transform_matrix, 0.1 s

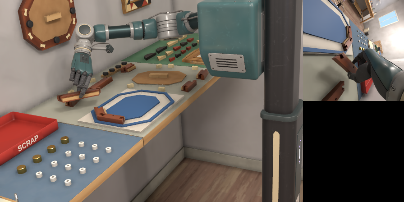R 593 106 65, 24 34 -91, -76 64 4, 18, tips 15 24 124, 16 69 125, 7 45 62, -10 43 56, -22 42 51. Base. Camera -379 1159 577, 50 -78 -38, -86 -50 -9
matrix: -0.601 -0.764 0.235 0.593 -0.686 0.644 0.339 0.106 -0.411 0.043 -0.911 0.065; gripper: 0.018; thumb: 0.015 0.024 0.124; index: 0.016 0.069 0.125; middle: 0.007 0.045 0.062; ring: -0.010 0.043 0.056; little: -0.022 0.042 0.051
base: 0.000 0.000 0.000

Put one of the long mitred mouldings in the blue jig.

matrix: -0.334 -0.941 0.055 0.544 -0.852 0.327 0.410 0.073 -0.404 0.090 -0.910 0.065; gripper: 0.003; thumb: 0.016 0.038 0.121; index: 0.017 0.055 0.121; middle: 0.007 0.044 0.063; ring: -0.011 0.043 0.056
